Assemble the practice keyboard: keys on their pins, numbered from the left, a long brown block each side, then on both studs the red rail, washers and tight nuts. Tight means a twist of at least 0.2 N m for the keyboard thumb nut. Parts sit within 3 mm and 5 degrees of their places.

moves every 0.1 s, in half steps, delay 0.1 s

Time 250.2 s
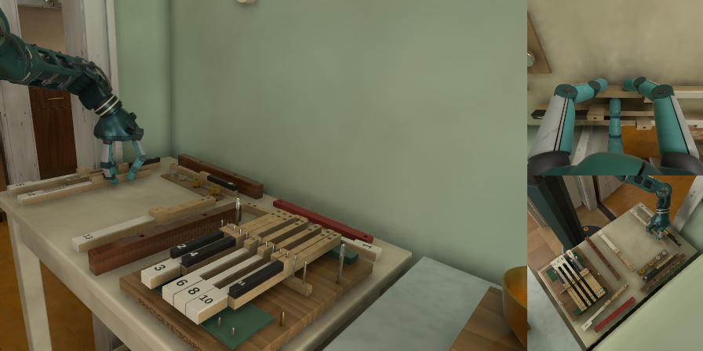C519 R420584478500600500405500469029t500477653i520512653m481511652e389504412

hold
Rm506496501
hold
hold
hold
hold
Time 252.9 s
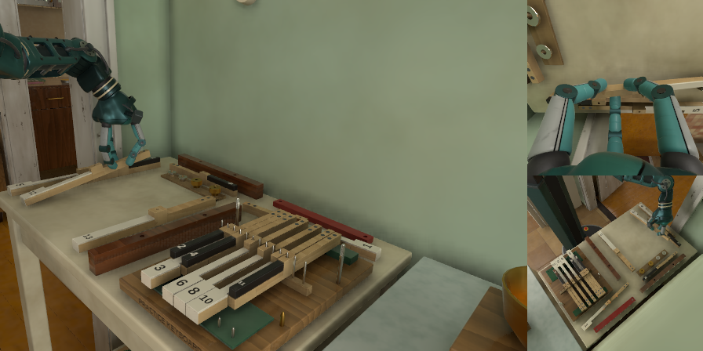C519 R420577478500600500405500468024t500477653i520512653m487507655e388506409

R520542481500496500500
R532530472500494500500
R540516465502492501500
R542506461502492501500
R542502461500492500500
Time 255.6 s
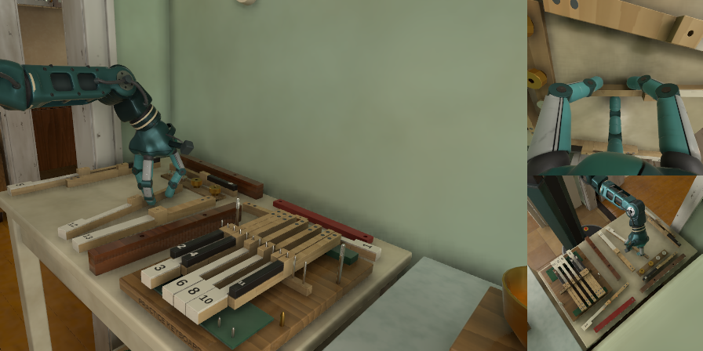C519 R447584453500600500413500451035t500470653i525515653m484510653e396515390

R500478500500504500500t500506500i495497500m496502500
R500456500500510500500
R501446503499528502500
R502450505498548503500
R501462507498564503500t500501500
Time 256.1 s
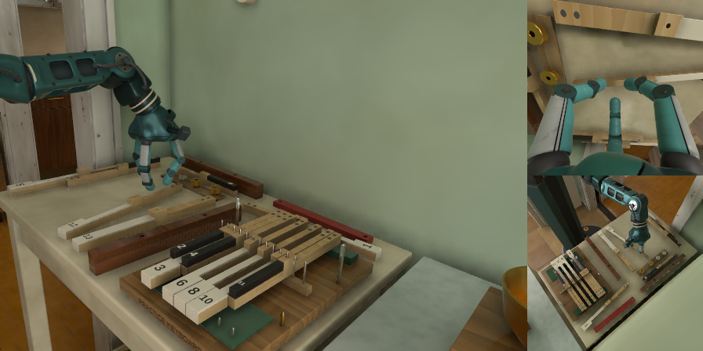C519 R447574453499600500405499470030t500476653i521512653m480512653e397514392

R500476509499570502500
R500486509497570501500
R499494506497568501500
R499500506498560499500
R500504504499552497500
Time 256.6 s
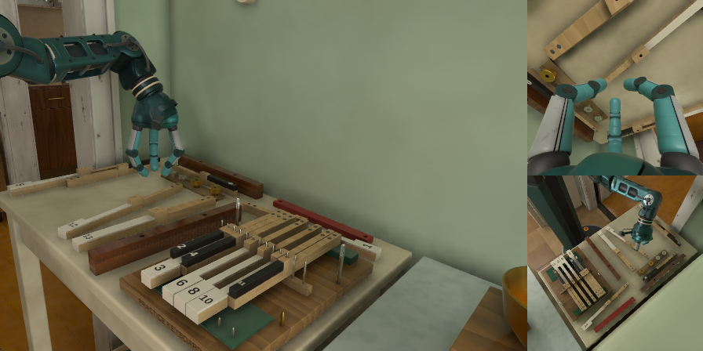C519 R447570455498600500404498527030t500477653i520512653m480512653e399509401

R499514502499538497500
R499524502499524497500
R499518502
hold
R498500499
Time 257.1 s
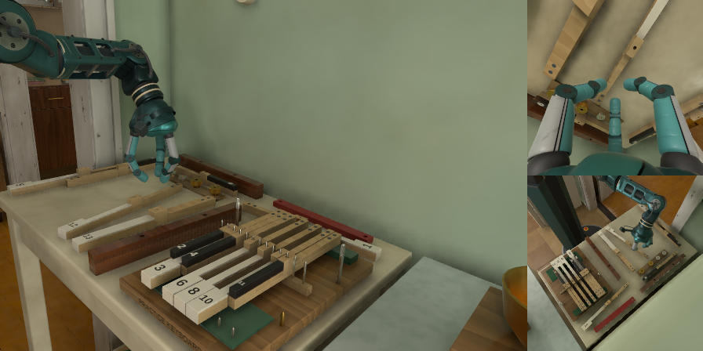C519 R447574456500600500414500551030t500477653i520512653m480512653e402504407

hold
hold
hold
R502518501500502500500
R503536499
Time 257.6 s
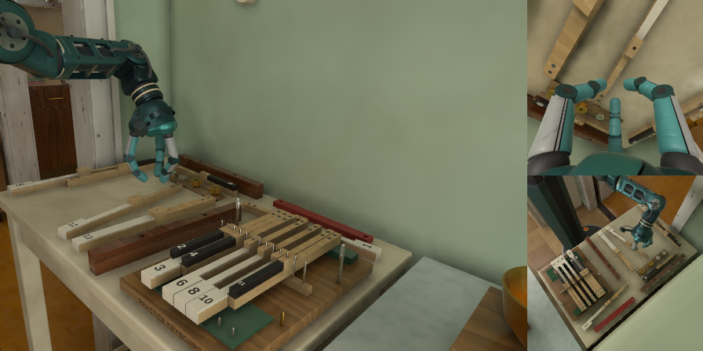C519 R447576456500600500414500551030t500477653i520512653m480512653e402503408

R500540500
R500534500
R503526499
R504518497
R503510499
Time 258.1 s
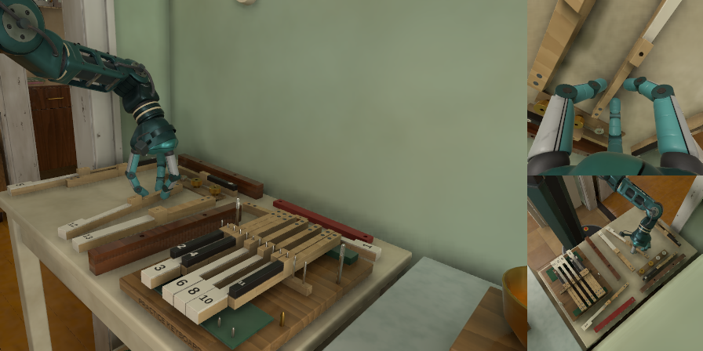C519 R447584455500600500414500551030t500477653i520512653m480512653e404500411

hold
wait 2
Rt500505502
Rt500506501m500500499
Rt500506501
Rt500510498
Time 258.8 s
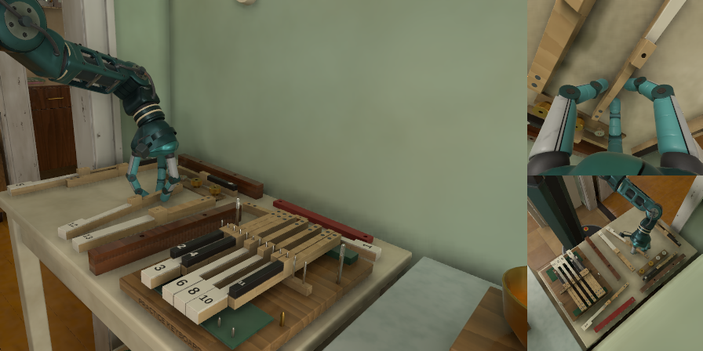C519 R447585455500600500414500551027t500481654i520512653m480512653e404500411

Rt500510497
Rt500511497
Rt500512496
Rt500512495
Rt500514493i499499499m502499500
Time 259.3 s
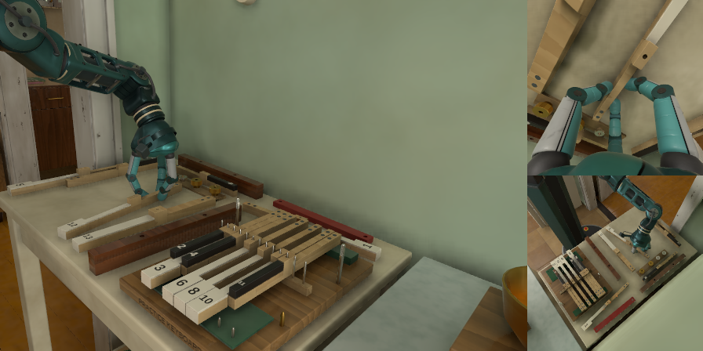C519 R447585455500600500414500551024t500488654i521512653m479512652e404500411

Rt500516492m502499500
Rt500516490i498499499
Ri497499499m503499499
R500498500
R500492500
R500482500
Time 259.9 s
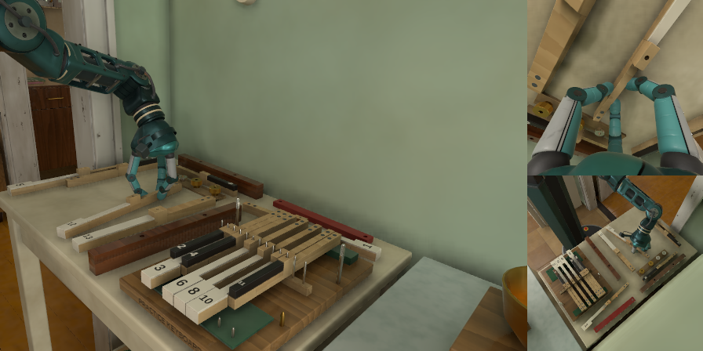C519 R447584455500600500414500551024t500489652i521512653m479512653e404501411

R501470498
R500460500
R500458500
R500464500
R500480500
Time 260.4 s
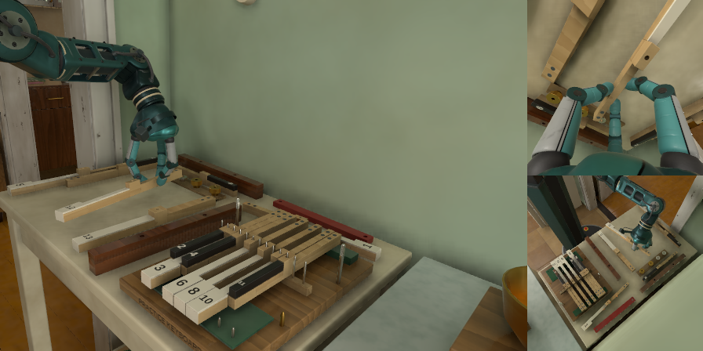C519 R448574455500600500414500551024t500489652i521512653m479512653e402504407

R500494500
hold
hold
R507474495496504503500
R519448486494508506500
R540438469493512508500
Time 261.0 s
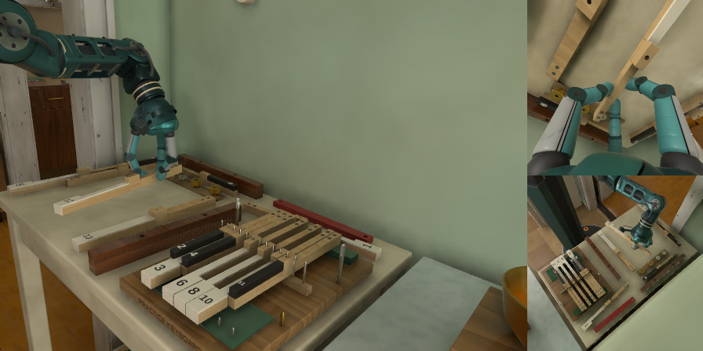C519 R449570455499600498415500553024t500489652i521512653m479512653e403503407

R561442452493518508500
R578448438493520508500
R585456428496520507500
R590462424499518506500
R591468422500514504500
